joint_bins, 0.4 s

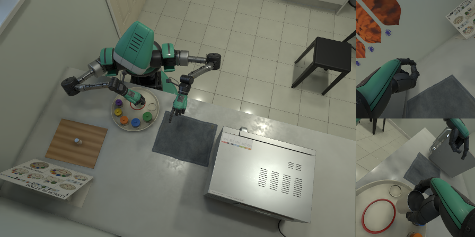R joints 128 49 -70 124 107 -72 13, 434 -21 153, 0 1 -100, 37 93 1, 50, tips 15 13 124, 23 78 125, 6 77 125, -10 43 56, -22 42 50. L joints 137 77 -78 121 83 -57 30, 589 212 237, 43 -17 -88, -82 33 -47, 0, tips 33 -78 95, 29 -110 121, 5 -40 64, -10 -38 59, -22 -38 54. Torso joints 51. Base. Camera 1110 189 1522, -36 3 -93, 9 100 0

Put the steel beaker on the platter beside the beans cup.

128 86 110 124 100 144 156 93 128 128 128 128 128 128 128 128 128 128 128 128 128 128 128 128 128 128 128 128 128 128 0 128 128 128 128 128 128 128 128 128 128 128 128 128 128 128 128 128 128 128
